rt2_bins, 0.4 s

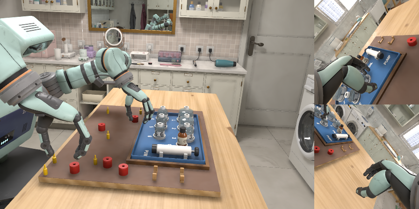R 524 -331 188, 0 0 -100, 97 26 0, 35, tips 13 16 104, 18 63 105, 3 63 105. L 565 39 106, 3 0 -100, -99 16 -3, 35, tips 13 -15 104, 18 -63 106, 3 -63 105. Base. Camera 751 -708 425, -16 93 -33, 98 18 4

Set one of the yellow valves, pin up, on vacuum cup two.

0 128 128 128 128 128 128 144 128 128 128 128 128 128 128 128 128 63 133 105 129 130 122 144 128 128 128 128 128 128 128 128 128 128 128 128
